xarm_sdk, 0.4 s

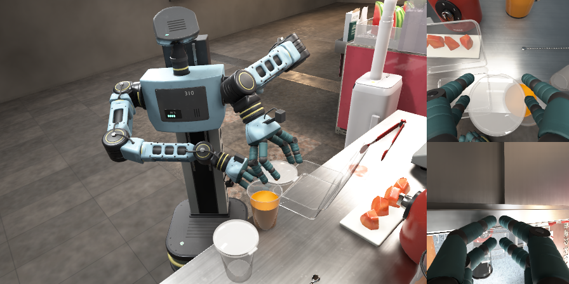R 440 310 892, 32 89 -32, -94 34 0, 2, tips 19 -9 131, 19 9 131, -19 10 131, -19 -9 131. L 580 341 1055, 42 45 -79, 72 -69 0, 66, tips 19 41 131, 19 -41 131, -19 -51 131, -19 49 131. Camera 1189 284 1510, -84 -14 -52, -10 99 -10
right.set_servo_cartesian([439.6, 310.5, 892.3, 179.5, 71.6, -110.2])
right.set_gripper_position(18)
right.move_thumb(18.6, -9.3, 131.2)
right.move_index(18.6, 9.3, 131.1)
right.move_middle(-18.6, 9.6, 130.7)
right.move_ring(-18.6, -9.4, 130.8)
left.set_servo_cartesian([580.3, 340.6, 1055.4, -179.6, -37.7, 46.2])
left.set_gripper_position(499)
left.move_thumb(18.6, 41.0, 131.1)
left.move_index(18.6, -40.8, 131.2)
left.move_middle(-18.6, -51.1, 131.0)
left.move_ring(-18.6, 49.5, 131.1)

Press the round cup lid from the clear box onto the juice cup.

right.set_servo_cartesian([439.5, 310.5, 892.5, 179.5, 71.6, -110.1])
right.set_gripper_position(17)
right.move_thumb(18.6, -9.0, 130.5)
right.move_index(18.6, 9.2, 131.4)
right.move_middle(-18.6, 9.7, 130.6)
right.move_ring(-18.6, -9.5, 130.8)
left.set_servo_cartesian([615.1, 302.9, 1049.9, -180.2, -38.0, 46.2])
left.set_gripper_position(496)
left.move_thumb(18.6, 40.8, 131.1)
left.move_index(18.6, -41.0, 131.0)
left.move_middle(-18.6, -42.8, 131.8)
left.move_ring(-18.6, 41.5, 131.8)
